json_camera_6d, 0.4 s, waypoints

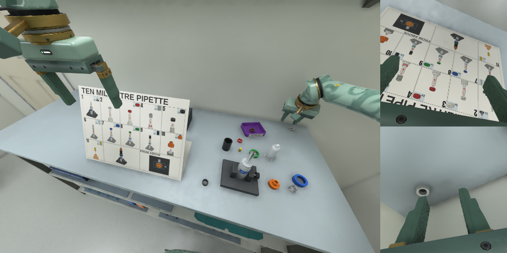R 481 -32 616, 18 48 86, -85 -37 38, 40. L -228 -61 295, 0 71 70, -99 -8 8, 110. Base. Camera 485, 0 -71 -70
{"right": {"position": [0.481, -0.032, 0.616], "rotation": [-0.503, 0.793, -0.343, -0.846, -0.370, 0.385], "gripper": 0.040}, "left": {"position": [-0.228, -0.061, 0.295], "rotation": [-0.111, 0.699, -0.706, -0.994, -0.077, 0.080], "gripper": 0.110}, "base": [0.000, 0.000, 0.000]}

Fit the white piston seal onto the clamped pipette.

{"right": {"position": [0.535, -0.013, 0.637], "rotation": [-0.392, 0.875, -0.283, -0.898, -0.297, 0.324], "gripper": 0.040}, "left": {"position": [-0.228, -0.060, 0.295], "rotation": [-0.111, 0.699, -0.706, -0.994, -0.077, 0.079], "gripper": 0.110}, "base": [0.000, 0.000, 0.000]}
